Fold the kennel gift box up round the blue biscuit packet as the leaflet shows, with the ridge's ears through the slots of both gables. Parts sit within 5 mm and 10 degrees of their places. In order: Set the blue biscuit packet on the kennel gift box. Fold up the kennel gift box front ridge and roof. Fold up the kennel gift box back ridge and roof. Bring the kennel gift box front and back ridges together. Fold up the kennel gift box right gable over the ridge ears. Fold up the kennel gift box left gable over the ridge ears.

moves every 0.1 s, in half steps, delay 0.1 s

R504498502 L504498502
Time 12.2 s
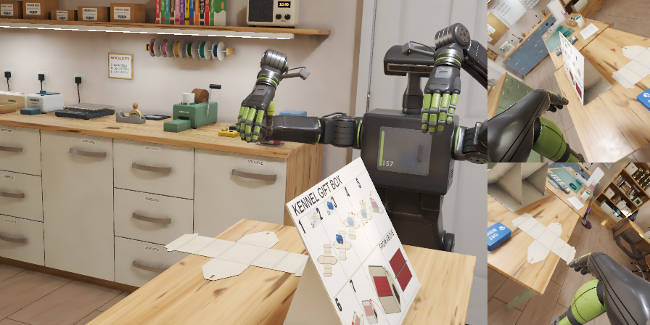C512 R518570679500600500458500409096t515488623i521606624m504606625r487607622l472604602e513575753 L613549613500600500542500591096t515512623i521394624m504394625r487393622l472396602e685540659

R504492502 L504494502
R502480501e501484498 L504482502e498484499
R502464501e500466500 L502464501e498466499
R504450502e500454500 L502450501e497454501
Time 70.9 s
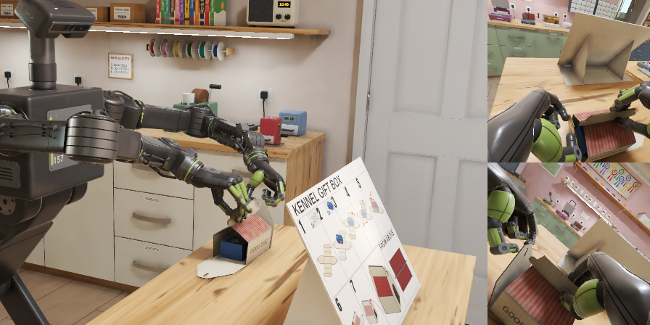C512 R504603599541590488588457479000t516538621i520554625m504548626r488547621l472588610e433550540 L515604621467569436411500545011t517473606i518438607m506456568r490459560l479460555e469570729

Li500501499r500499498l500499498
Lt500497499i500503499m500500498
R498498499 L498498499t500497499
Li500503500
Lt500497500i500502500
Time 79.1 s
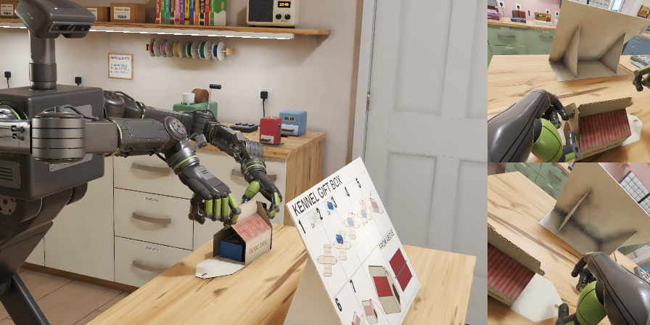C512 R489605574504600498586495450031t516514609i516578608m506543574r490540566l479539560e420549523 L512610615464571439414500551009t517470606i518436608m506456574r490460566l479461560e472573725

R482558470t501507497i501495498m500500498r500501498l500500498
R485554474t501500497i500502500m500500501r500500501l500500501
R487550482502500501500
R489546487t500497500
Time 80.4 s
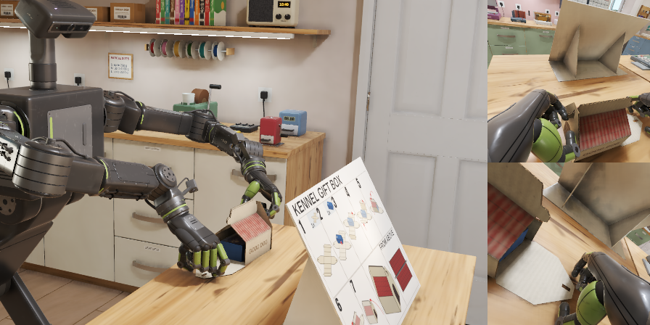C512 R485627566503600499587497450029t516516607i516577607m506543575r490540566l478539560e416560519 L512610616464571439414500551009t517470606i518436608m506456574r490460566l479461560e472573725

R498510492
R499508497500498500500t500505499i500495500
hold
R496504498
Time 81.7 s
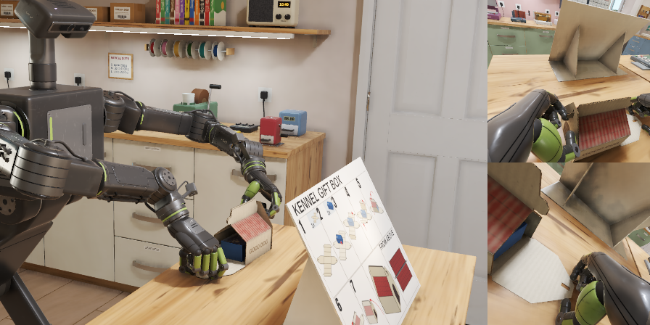C512 R486629565502600499587498451019t516522606i517569607m506543572r490540563l479539557e415561519 L512610616464571439414500551009t517470606i518436608m506456574r490460566l479461560e472573725

Rm500500497
hold
Ri501496498m500500497r500501498l500501498
R498498499
R498492499
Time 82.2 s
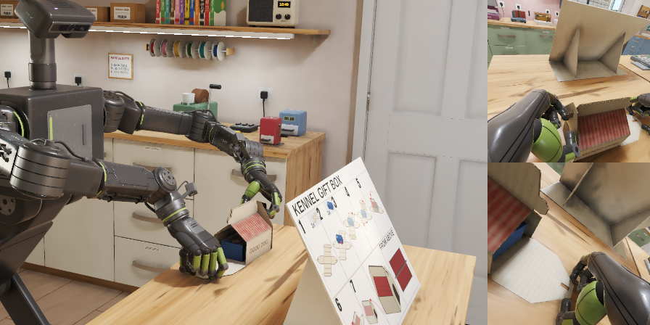C512 R485629565502600499587498452019t516522607i517569608m506544568r490541560l479540554e415561519 L512610616464571439414500551009t517470606i518436608m506456574r490460566l479461560e472573725

R499484502m500501498r499501499l500501499
R498476504502502496500r499501498
R500470504505500496500l500501499
R502464505510500494500
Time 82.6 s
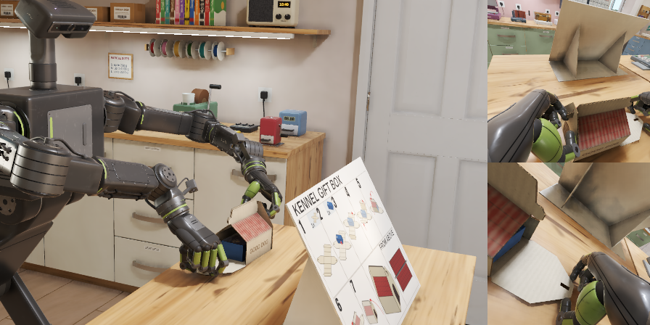C512 R486626566503600499587497451019t516523607i517569608m506544566r490542559l479541553e415559518 L512610616464571439414500550009t517470606i518436608m506456574r490460566l479461560e472573725

R502460508514500491500t501500499i500497499
R505458512517500489500m500500501r500500501l500499501
R506460514520500488500m500499502r500500502
R508464515522500489500l501499502
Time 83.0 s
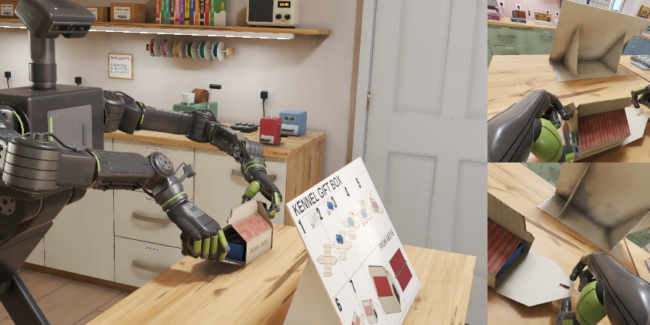C512 R487618568509599509587497451019t516523606i517569607m506545565r490542558l478541553e412557516 L512610616464571439414500550009t517470606i518436608m506456574r490460566l479461560e472572725

R507468517522500489500
R507472517522500489500
R508476518523500487500
R508478518524500485500t500502500i500498500m500500501
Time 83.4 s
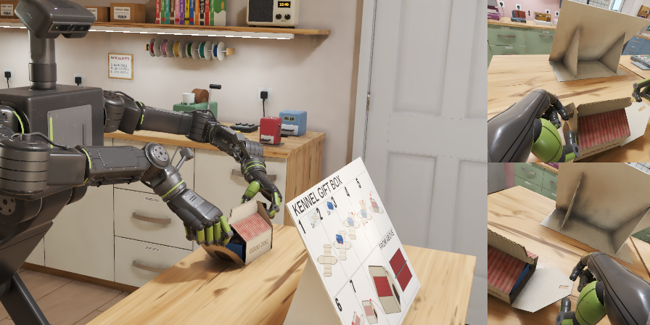C512 R489611572517595525587498451018t517522606i517568607m506544567r490542560l479540554e409558513 L512610616464571439414500551009t517470606i518436608m506456574r490460566l479461560e472573725

R508480518524500485500
R510484519525500486500i500498500
R510486519528500486500t500502500i500497500
R510490519530500486500
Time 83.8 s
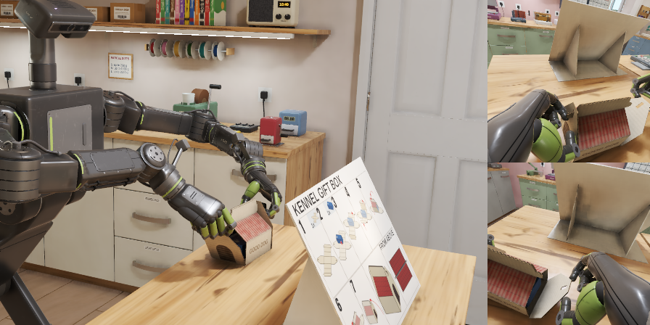C512 R492607577526587541587498450016t517524606i517567607m506544568r490542560l479540554e406561512 L512610616464571439414500551009t517470606i518436608m506456574r490460566l479461560e472573725

R508492518529498488500i500497499
R509494516525498486500t500502499i500497499
R509494516522500489500
R505496512513500493500t500502500i500498500
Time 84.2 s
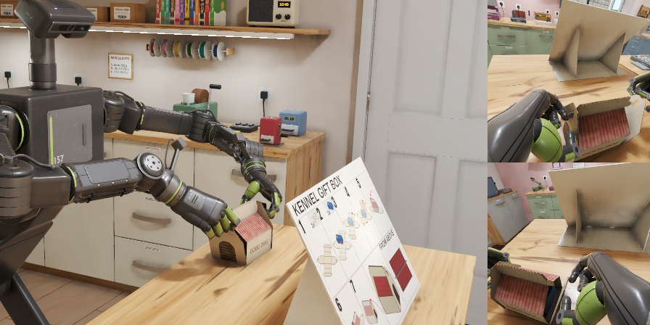C512 R495605582533574558587500451013t517525606i518564607m506544568r490542560l479540554e402568510 L512610615464571439414500551009t517470606i518436608m506456574r490460566l479461560e472573725

hold
Rt500502500
Ri500498500
Rt500502500m500500499
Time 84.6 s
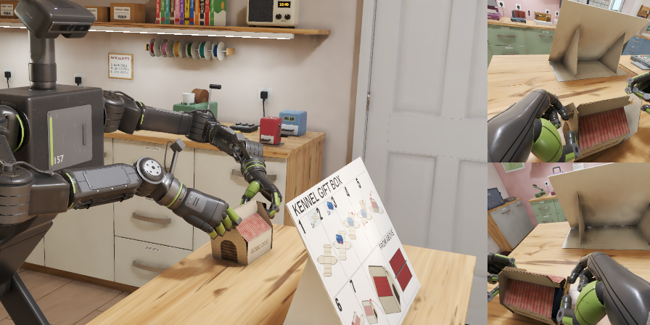C512 R496604583535570562587500451010t517528606i518562607m506544568r490542560l479540554e402570511 L512610615464571439414500551009t517470606i518436608m506456574r490460566l479461560e472573725

Rt501502500r500500499l500501499
Ri500499499m500501498
R497502501m500500501r500500501l500500501
R499506502i500502500m500501503l500500503
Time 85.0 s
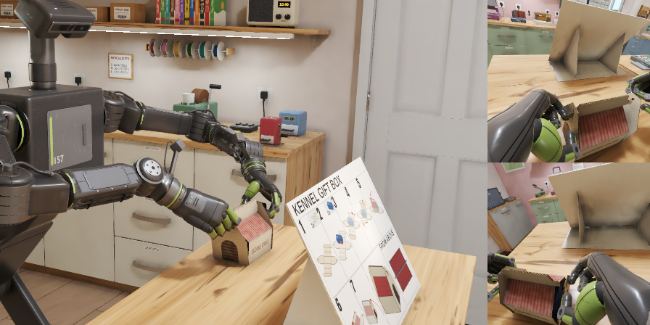C512 R496605583535570562587500451007t518530606i518560606m506544567r490542559l478541554e402570511 L512610615464571439414500551009t517470606i518436608m506456574r490460566l479461560e472573725

R500510504500498500500t500500501i500504502m500501505r500497504l501498505
R500510504m500501504r500498504l500499504
R501508503
R501508503m500499503r500500502l500500502
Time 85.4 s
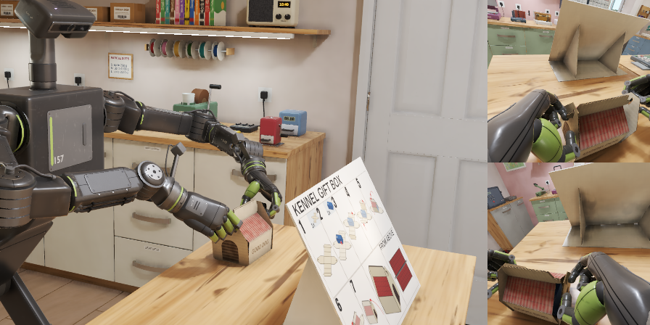C512 R496607584534570563587500452009t518530606i518564608m506545571r490540564l478539558e402571511 L512610615464571439414500551009t517470606i518436608m506456574r490460566l479461560e472573725

R500508504498498499500m500499503r500500502
R500508504
R500508504i499500499r500501501
R500508504
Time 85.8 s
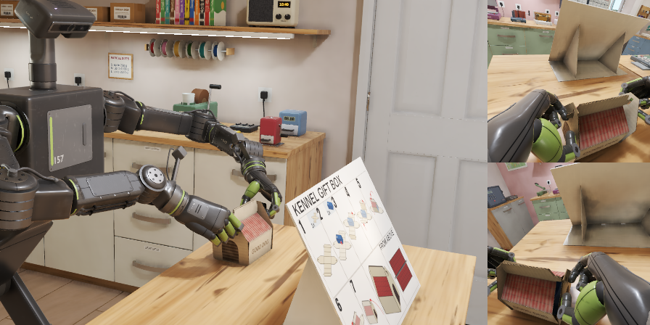C512 R497609585534570562588500452009t518530606i518564608m506544574r490540566l478539560e403572512 L512610615464571439414500551009t517470606i518436608m506456574r490460566l479461560e472573725

R501508507500498500500
R502506508
R502500508
R502496508
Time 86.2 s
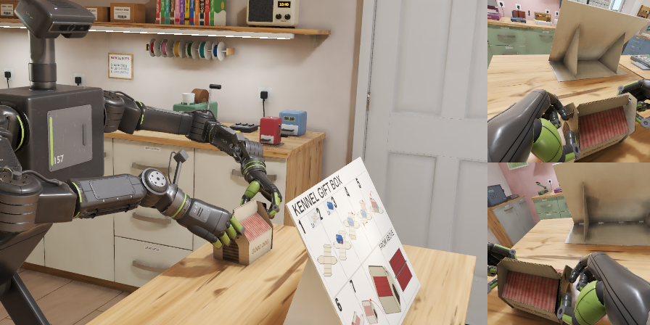C512 R497611586533570563588500453009t518530606i518564607m506544574r490540566l478539560e404574513 L512610615464571439414500551009t517470606i518436608m506456574r490460566l479461560e472573725

R504494509
R503496511
R503496511
R502496510t500499500
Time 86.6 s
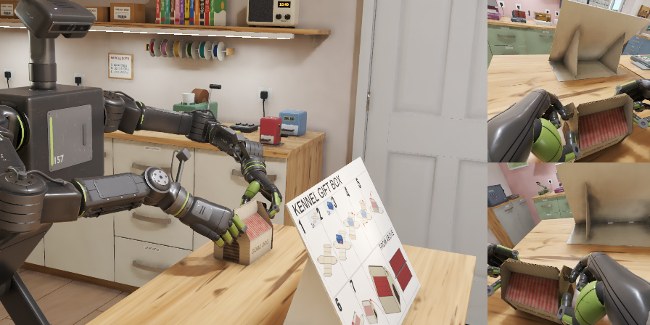C512 R499611589533570563588500453009t517530606i518564607m506544574r490540566l478539560e406574514 L512610616464571439414500550009t517470606i518436608m506456574r490460566l479461560e472573725

R501496507500500500500
R500496504
Ri500500501
Rt501500501
R497496501 L495498497
R492496494t502500501 L500496504
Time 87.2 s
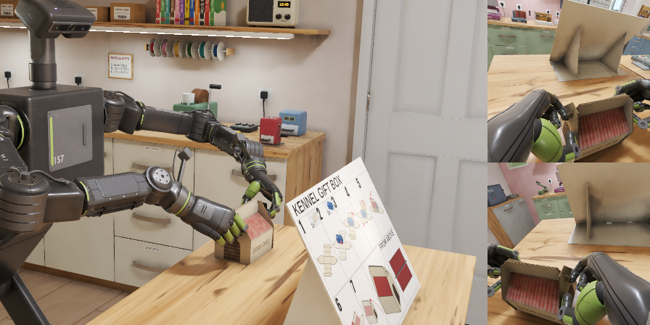C512 R499610589534570563588500453009t517530606i518564607m506544574r490540566l478539560e407574515 L512610616465571439414500550009t517470606i518436607m506456574r490460566l479461560e471572725

R488496484t501493501i499507501e488488489 L506494514t500506500i499493500
R482494474t498484503i497518504 L509492525t498516505i497482505
R478488470t498482511i497524516 L508490532t498519513i497476516
R471482469t498481516i498520516 L506482540t498520517i498480516
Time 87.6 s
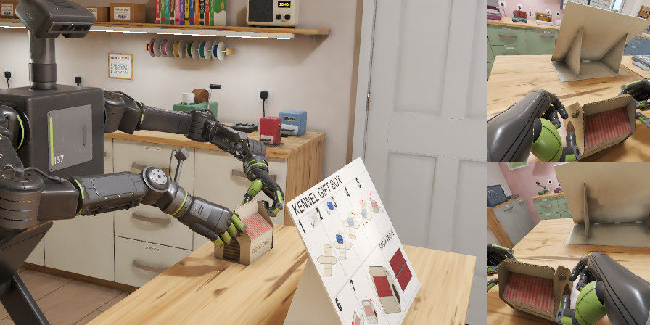C512 R497610585533570563588500453025t517520609i516575611m506544574r490540566l478539560e403571511 L514609620464571439414500550024t516480609i516425611m506456574r490460566l479461560e470572728

R465474468497500501500t501487513 L505474546503500499500t500513513
R459466471491500504500t500493507 L501464548509498496500i501498503
R455460474486500509500 L495456547514498491500
R454452480480500512500t500499501 L489450546520496488500t500501500
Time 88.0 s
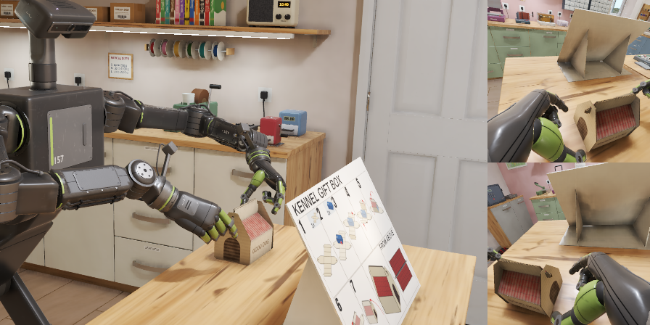C512 R490605579533573560588499453048t517504624i515591625m506544574r490540566l478539560e397567508 L515605629466573441413500550048t516496624i515409625m506456574r490460566l479461560e467569732

R456452485477500513500 L485450542523494487500
R472468492484498509500t499499500 L489468526515496492500t499501500
R488488496 L495488509
hold
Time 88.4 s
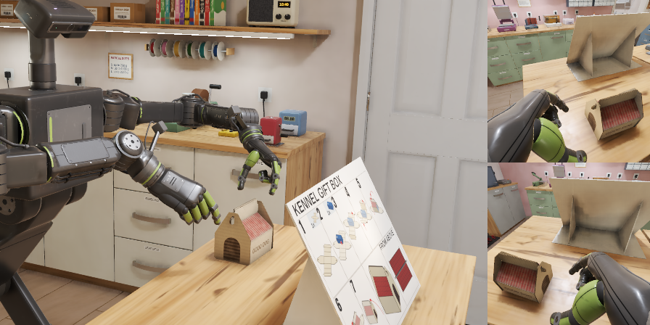C512 R482596576526583549588500453049t516503625i515591625m506544574r490540566l478539560e394558506 L513596638474583450412500547049t515497624i515410625m506456574r490460566l479461560e463563737

L501498498500500500500
hold
hold
R497496501
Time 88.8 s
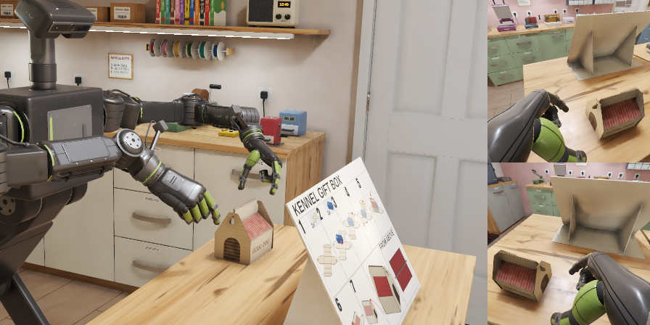C512 R482597576526583550588500453049t515503625i515591625m506544574r490540566l478539560e394558506 L514596638474583450412500547049t515497625i515410625m506456574r490460566l479461560e463563737

R499496502
hold
hold
L496498498
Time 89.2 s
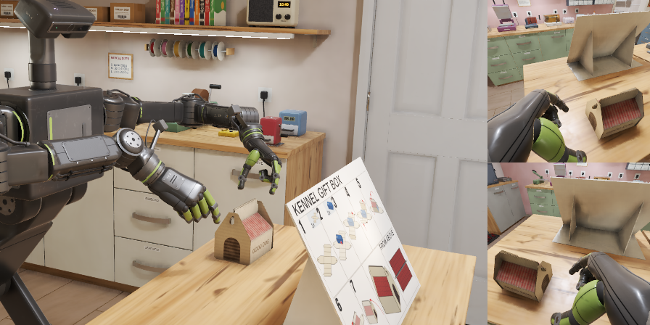C512 R482596576526583550588500453049t515503625i515591625m506544574r490540566l478539560e395557506 L514596638474583450412500547049t515497625i515410625m506456574r490460566l479461560e463563737

hold
hold
hold
hold
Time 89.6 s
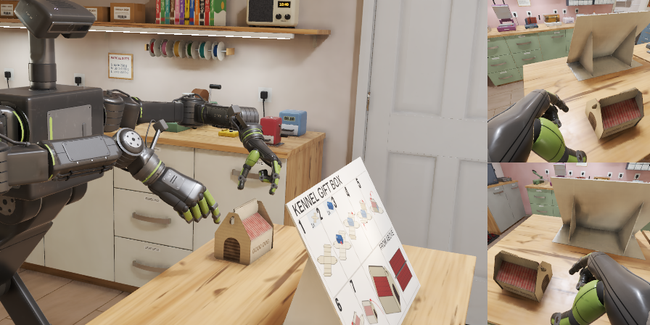C512 R482596576526583550588500453049t515503625i515591625m506544574r490540566l478539560e395557506 L514596637474583450412500547049t515497625i515410625m506456574r490460566l479461560e463563737

hold
hold
hold
hold
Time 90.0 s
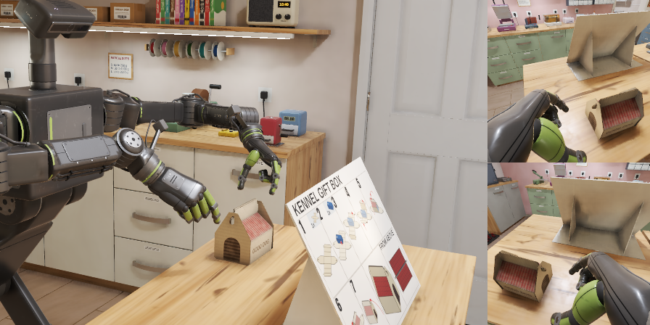C512 R482596576526583550588500453049t515503625i515591625m506544574r490540566l478539560e395557506 L514596637474583450412500547049t515497625i515410625m506456574r490460566l479461560e463563737

done
